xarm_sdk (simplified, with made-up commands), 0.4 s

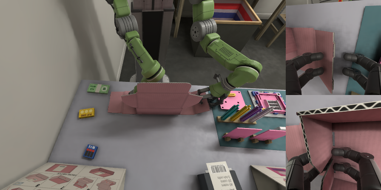R 482 -110 4, 0 -29 -96, 6 96 -29, 0, tips 18 -12 131, 18 4 129, -18 6 129, -18 -9 132. L 497 244 14, -1 -34 -94, 4 94 -34, 39, tips 18 28 130, 18 -28 130, -18 -28 131, -18 28 131. Base. Camera 864 -86 661, -55 1 -84, 3 100 -1
right.set_servo_cartesian([481.8, -110.4, 3.7, -163.3, 0.9, 177.0])
right.set_gripper_position(0)
right.move_thumb(18.4, -11.7, 130.8)
right.move_index(18.4, 4.0, 128.7)
right.move_middle(-18.4, 6.1, 128.7)
right.move_ring(-18.4, -9.2, 131.8)
left.set_servo_cartesian([496.8, 243.5, 14.0, -159.9, 0.1, 177.3])
left.set_gripper_position(266)
left.move_thumb(18.1, 27.7, 130.5)
left.move_index(18.4, -27.7, 130.2)
left.move_middle(-18.4, -28.0, 130.6)
left.move_ring(-18.4, 28.1, 130.8)
base.move(0.0, 0.0, 0.0)

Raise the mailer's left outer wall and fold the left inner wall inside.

right.set_servo_cartesian([478.4, -113.7, -8.4, -161.4, 0.0, 177.1])
right.move_thumb(18.4, -1.7, 124.6)
right.move_index(18.4, -8.4, 120.7)
right.move_middle(-18.4, -7.3, 120.8)
right.move_ring(-18.4, 8.2, 121.0)
left.set_servo_cartesian([497.5, 211.3, 11.0, -160.0, 0.1, 177.4])
left.set_gripper_position(268)
left.move_thumb(18.1, 28.0, 130.5)
left.move_index(18.4, -27.8, 130.2)
left.move_middle(-18.4, -28.1, 130.5)
left.move_ring(-18.4, 28.1, 130.7)
